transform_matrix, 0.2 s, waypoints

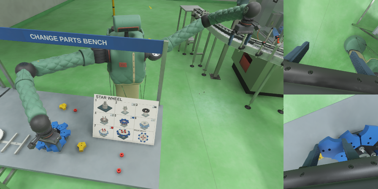R 827 -469 122, 0 0 -100, -37 -93 0, 57. L 418 738 515, 0 0 -100, 0 -100 0, 110. Base. Camera 1390 -73 970, -74 12 -66, 14 99 3
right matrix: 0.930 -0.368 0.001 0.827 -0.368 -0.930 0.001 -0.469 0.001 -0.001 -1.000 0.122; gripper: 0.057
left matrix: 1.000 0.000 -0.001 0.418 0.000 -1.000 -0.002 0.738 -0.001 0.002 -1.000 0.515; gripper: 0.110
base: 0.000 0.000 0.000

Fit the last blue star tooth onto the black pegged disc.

right matrix: 0.978 -0.210 0.000 0.801 -0.210 -0.978 0.000 -0.510 0.000 0.000 -1.000 0.137; gripper: 0.047
left matrix: 1.000 0.000 -0.001 0.418 0.000 -1.000 -0.001 0.738 -0.001 0.001 -1.000 0.514
